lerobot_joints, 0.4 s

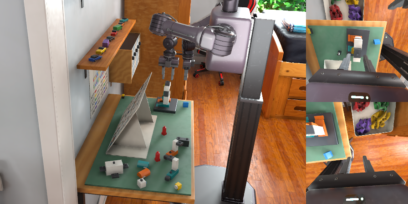R joints 97 92 -127 135 -68 -21 -55, 258 -326 139, 0 0 -100, 6 -100 0, 36. L joints 97 -14 -107 87 -72 7 103, 347 -143 198, 0 0 -100, -100 -3 0, 40. Torso joints 737. Base. Camera 94 1689 954, 16 -88 -45, -98 -20 4
{"right_j1.pos": 97.3, "right_j2.pos": 91.7, "right_j3.pos": -127.4, "right_j4.pos": 134.8, "right_j5.pos": -67.7, "right_j6.pos": -21.0, "right_j7.pos": -54.6, "right_grip.pos": 33, "left_j1.pos": 97.0, "left_j2.pos": -14.0, "left_j3.pos": -106.7, "left_j4.pos": 87.1, "left_j5.pos": -71.8, "left_j6.pos": 7.3, "left_j7.pos": 103.3, "left_grip.pos": 36, "t1.pos": 737.3, "forward.pos": 0.0, "left.pos": 0.0, "turn_left.pos": 0.0}

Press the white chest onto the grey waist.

{"right_j1.pos": 95.9, "right_j2.pos": 91.3, "right_j3.pos": -126.4, "right_j4.pos": 134.5, "right_j5.pos": -67.1, "right_j6.pos": -21.2, "right_j7.pos": -54.6, "right_grip.pos": 33, "left_j1.pos": 114.2, "left_j2.pos": -3.4, "left_j3.pos": -104.7, "left_j4.pos": 101.5, "left_j5.pos": -69.3, "left_j6.pos": 20.5, "left_j7.pos": 101.1, "left_grip.pos": 49, "t1.pos": 740.0, "forward.pos": -0.1, "left.pos": 0.0, "turn_left.pos": 0.0}
